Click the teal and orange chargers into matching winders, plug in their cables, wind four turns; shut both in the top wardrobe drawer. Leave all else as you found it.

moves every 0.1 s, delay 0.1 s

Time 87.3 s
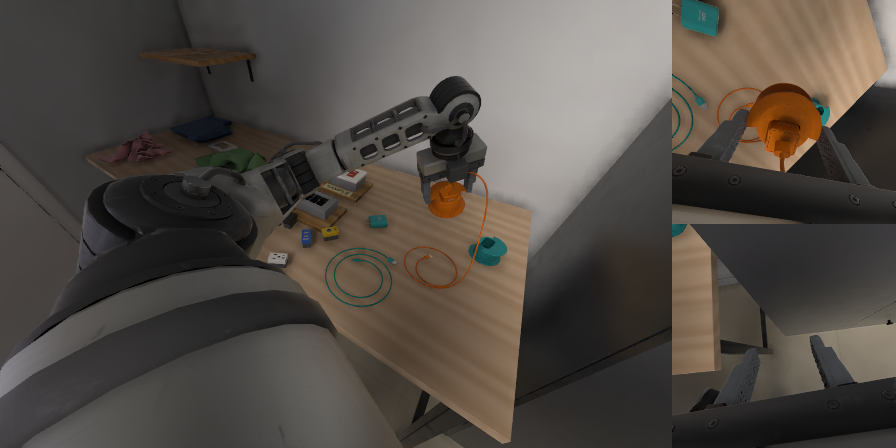C542 R612594240525585546588500452057e586583153 L568581358532593520594466504078e485561344 E557542

L522499487501505500500 B500500521
R500500499500501500500 L520499487500504500500 B500500520
R500500498 L519499488500504500500 B500500520
L518500488500504500500 B500500519
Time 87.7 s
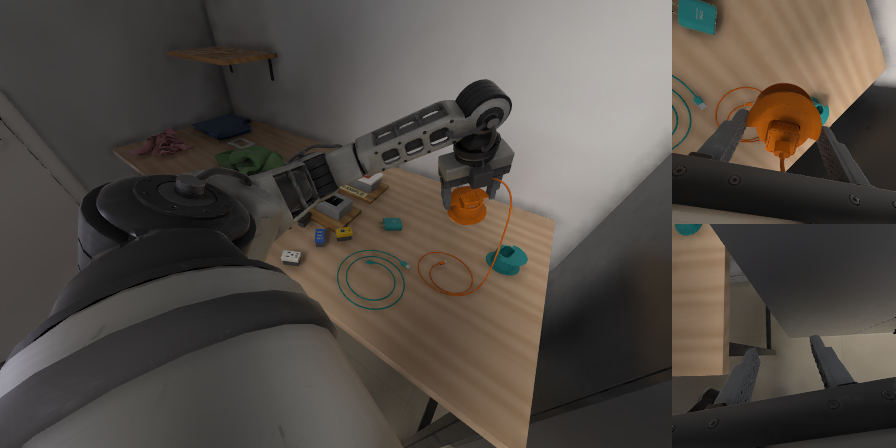C542 R612594239526585546588500452057e586583152 L577581353533593518594467498078e493561342 E557542

R500500499 L517499488500504499500 B500500518
R500500498 L516500488500504499500 B500500517
R500500498 L516500488500504500500 B500500516
R500500498500501500500 L515499489500504500500 B500500515
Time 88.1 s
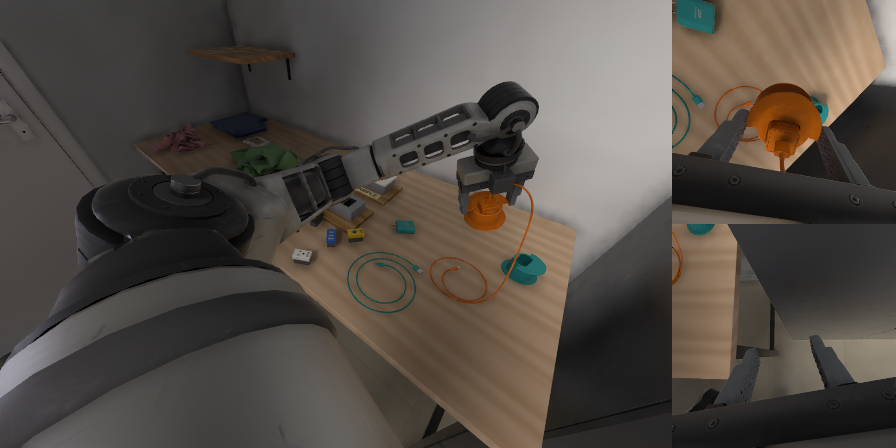C542 R612594239526585546587500452057e586583151 L585581347535592516594466492078e500561340 E557542

R501500498 L514499490500503500500 B500500514
R501500498 L512500490500503500500 B500500512
R500500498 L511500491 B500500511
R500500497501501500500 L511499491500502500500 B500500510
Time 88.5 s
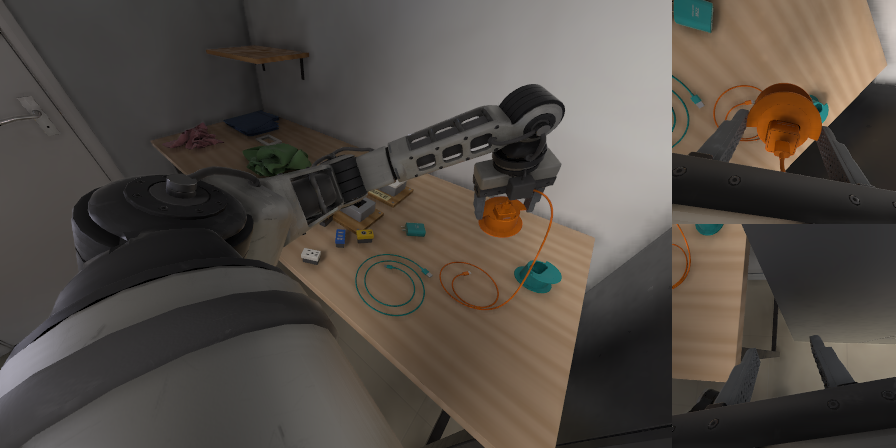C542 R612594238526585545587500451057e586582151 L591581343535593514593467487078e506560338 E557542

L510499492500502500500 B500500509
R500500498 L508499493500503500500 B500500507
R500500497 L507500494 B500500506
R500500497500501500500 L506500495500501499500 B500500504
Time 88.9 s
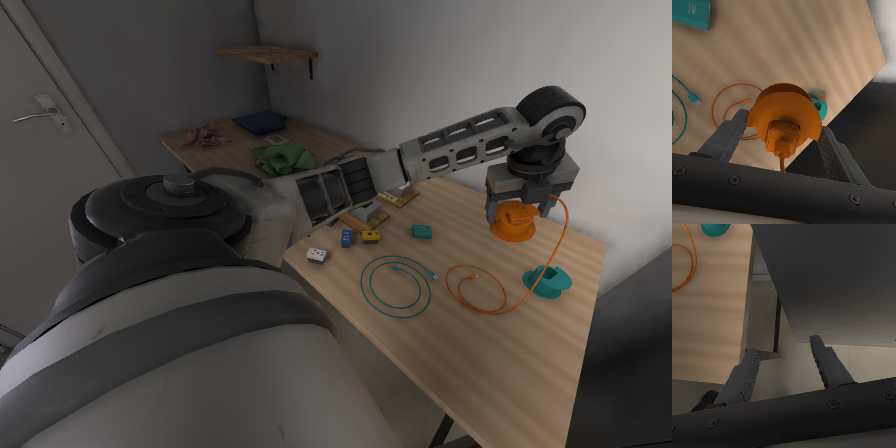C542 R612594237527585546587500450057e585582149 L595581339535593513593467484078e510559336 E557542

R501500497 L505499496500501499500 B500500503
R501500497 L503499496500501500500
R500500497 L503500497
R500500498500501500500 L502500498500501500500
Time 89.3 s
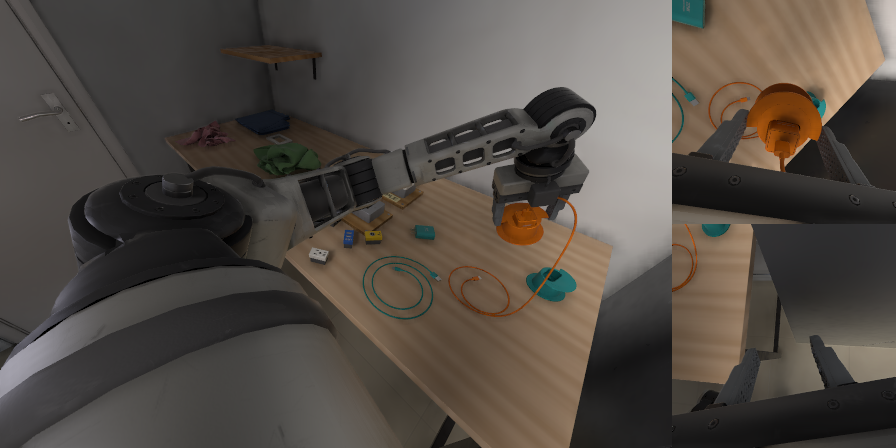C542 R613594235527585546586500449057e584582148 L597581337536592512592466482078e511559335 E557542

R500500499 L501499499
L501499499
hold
L500500500
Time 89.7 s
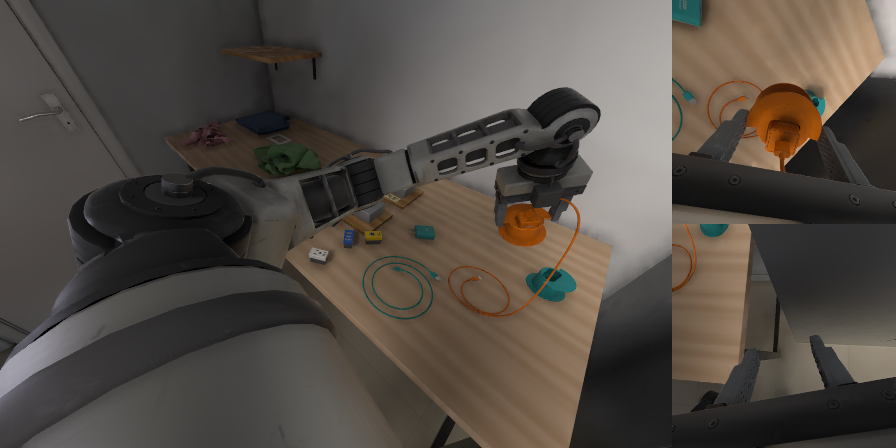C542 R613594235527585545586500448057e584582148 L598581337536592512592466481078e512559335 E557542

hold
hold
hold
R491499509500500500540 L500497499500504498500
R481498519500500500540 L500494497501508497500
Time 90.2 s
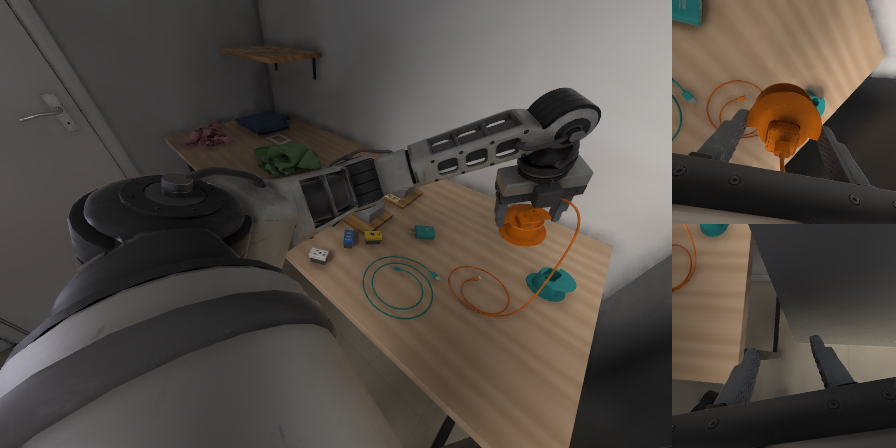C542 R613594235527585545586500448057e584582148 L598581337536592512592466481078e512559335 E557542

R472497529500500500538 L500490496502514495500
R468496534 L501487494502519492500
R471496531e509508537 L501484493503523490500
R479497522e509500525 L501482492504526489500
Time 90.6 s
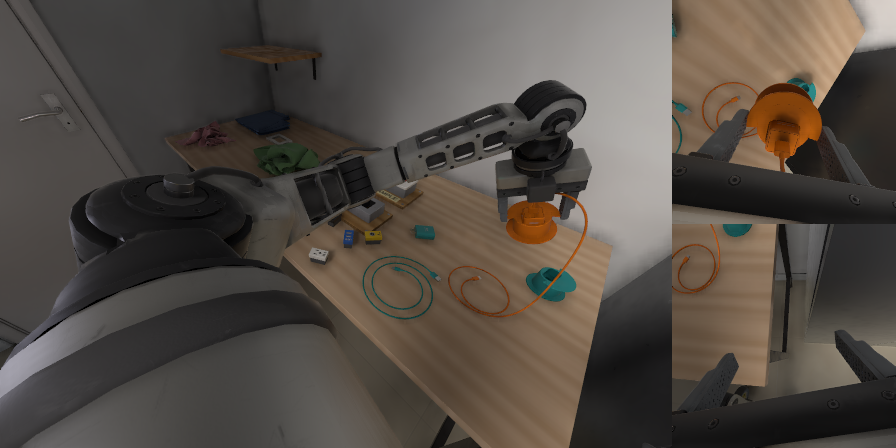C542 R600593248527585545586500448110e587586161 L598577335547588504581459459078e508559337 E557542

R489499511e506497511 L501481491505526487500
L500480491506526486500
L500480491507525485500
L500480491508524484500
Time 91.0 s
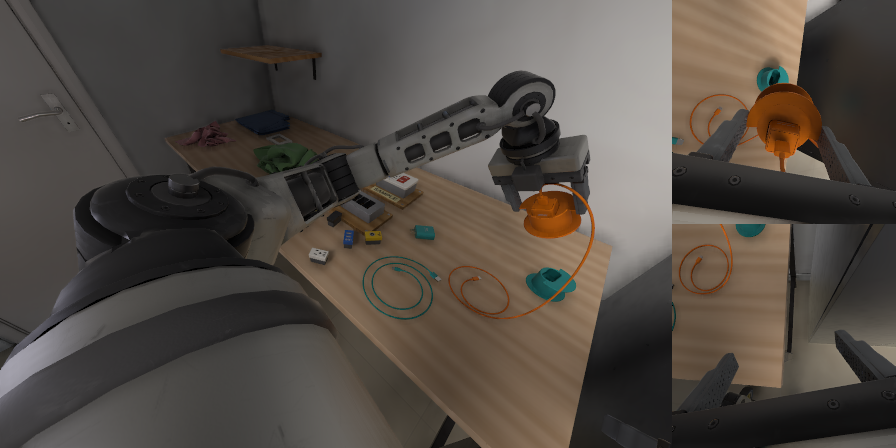C542 R596593252527585545586500448110e589586168 L599568331562578490550451429078e502560339 E557542

L500480492509523484500
L500480492510522483500
L500480492510521481500
L500480491510520481500
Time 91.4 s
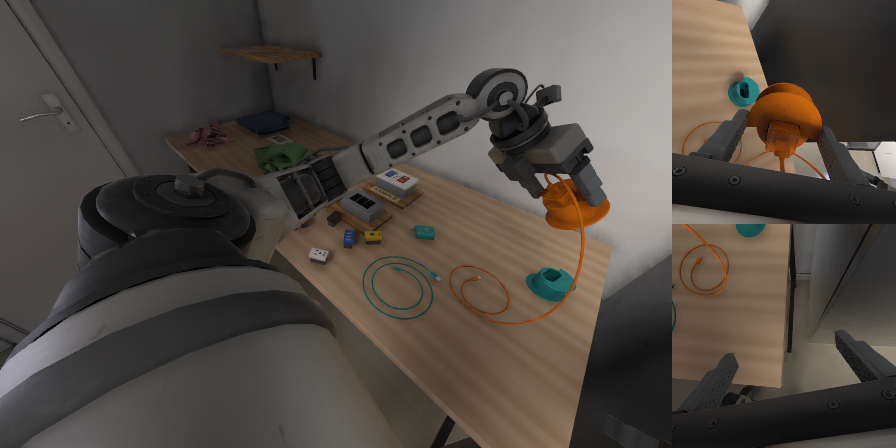C542 R596593252527585545586500448110e589586168 L599561328573565478515453413078e496562341 E557542

L499482493510517483500
L499485494509514485500
L499489495507510489500
L500493497504507493500
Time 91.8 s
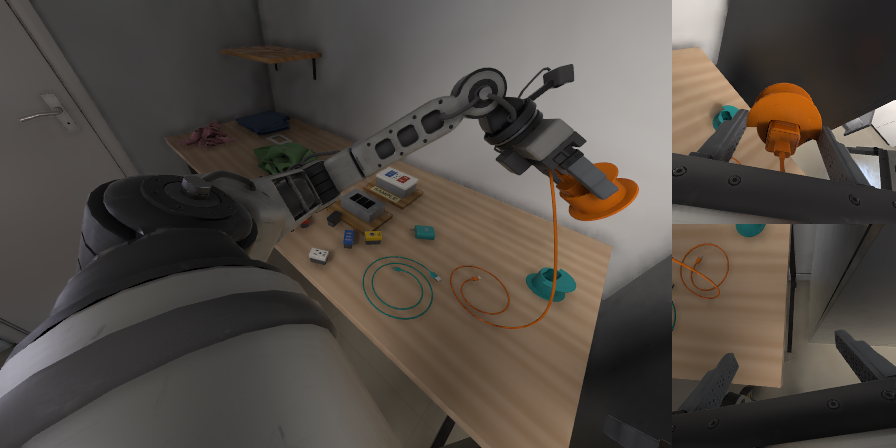C542 R596593252527585545586500448110e589586168 L598552324581548466479469407078e493564341 E557542

L500496499
L500499500500501499500
hold
hold
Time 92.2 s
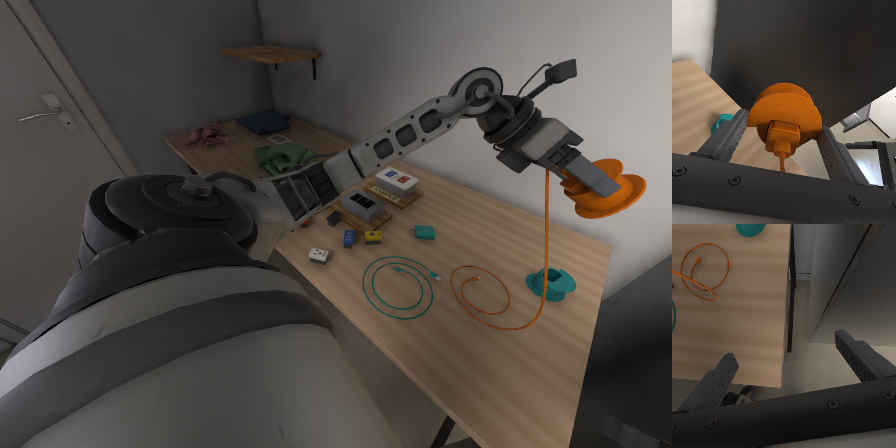C542 R596593252527585545586500448110e589586168 L598551324581545463473472408078e493565340 E557542

hold
hold
hold
R498500503501498500500
R494500507502496500500
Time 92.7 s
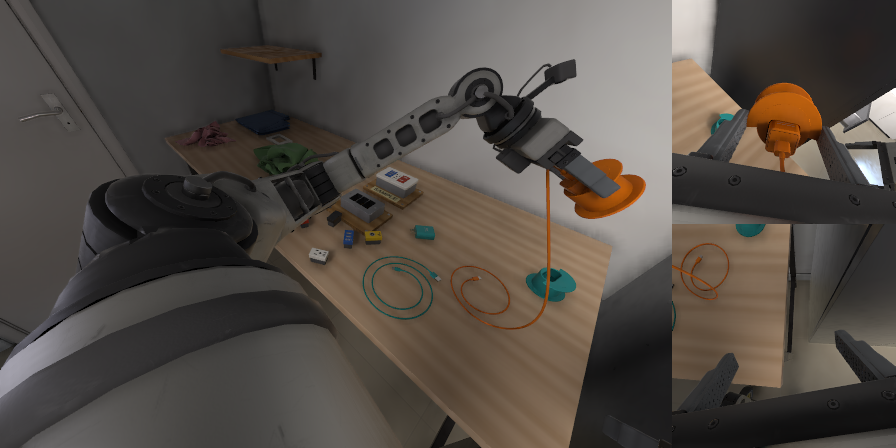C542 R596593252527585546586500449110e589586168 L598551324581545463473472408078e493565340 E557542

R489500511503493501500
R484499516504490502500e502499503
R479498520506487503500e504498503
R474496523508484504500e503499504
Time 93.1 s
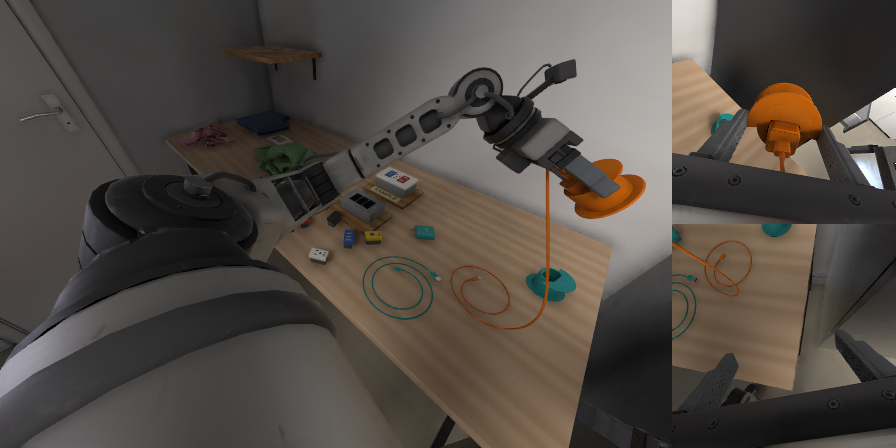C542 R590593258519583553591504460110e589587169 L598551324581545463474472408078e493565341 E557542

R469494526510481505500e501500505
R463491528512480505500e501499506
R458488528513479506500e502499507
R454485527515478507500e502499508
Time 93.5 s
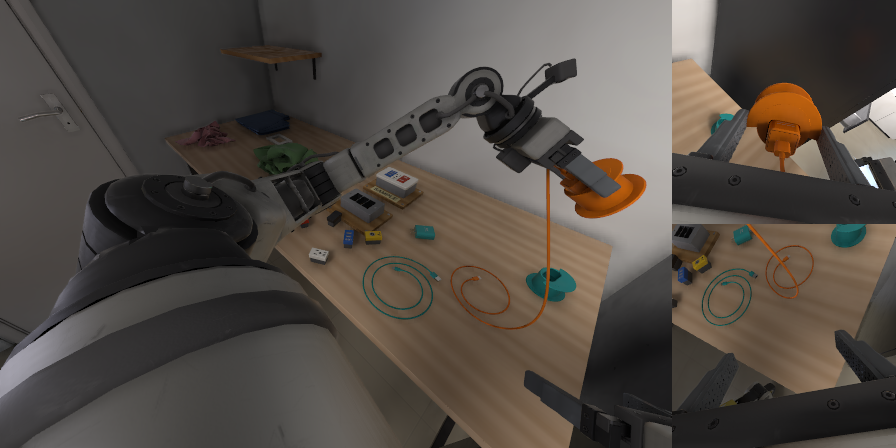C542 R576590269496574567598515488110e590586171 L598551324581545463474472408078e493565341 E557542

R451481525517478508500e502499508
R449476523519478510500e503499508
R448471520521479511500e503499509
R451467517522482512500e503499509
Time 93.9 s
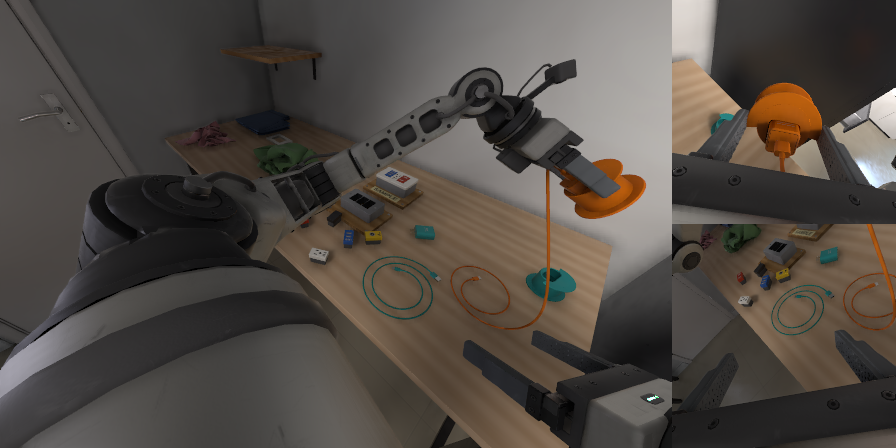C542 R554581280464552577593526526110e591585175 L598551324581545463474472408078e493565340 E557542

R455463514522485514500e502498510
R460460511523487515500e502498510
R467459509522491516500e503497510
R476460509521495518500e503497511
